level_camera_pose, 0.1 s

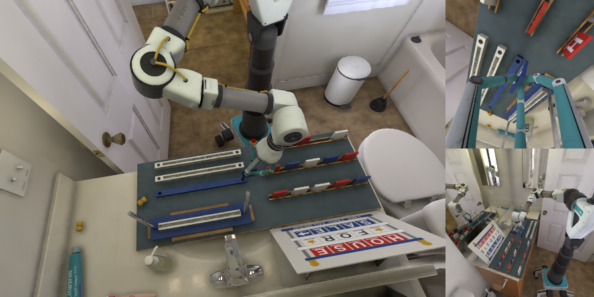R 65 806 336, -30 95 -4, 16 1 -99, 3, tips 0 -10 198, 4 5 197, -4 5 197. Base. Camera 945, -4 88 47, 100 5 0
R516702334470595496516501401003t500500500i500500500m500500500 B500500500

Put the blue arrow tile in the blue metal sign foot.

R502702326469595496516501401013t500517494i483487491m519486490
